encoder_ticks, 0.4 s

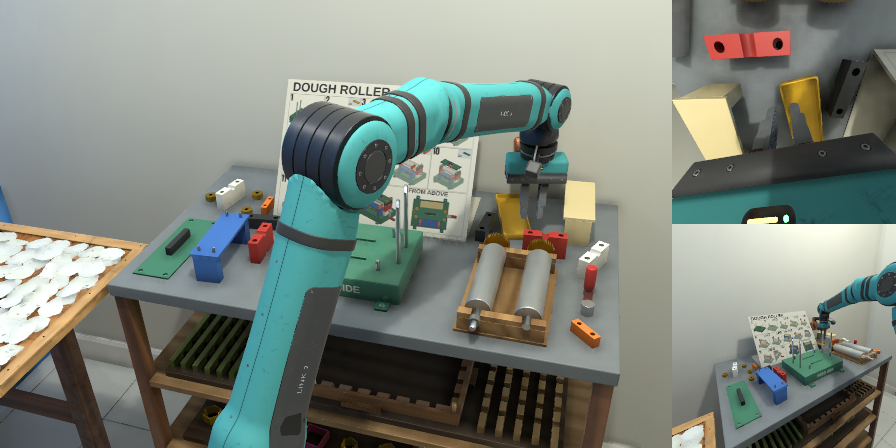R joints 44 21 84 0 75 -37, 640 -558 49, 0 0 -100, 13 99 0, 19. Base. Camera -545 -185 737, 86 1 -50, -2 -100 -5
2548,2292,3001,2048,2896,1631,19,0,0,2048

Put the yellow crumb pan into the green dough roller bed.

2548,2295,3009,2048,2885,1631,19,0,0,2048
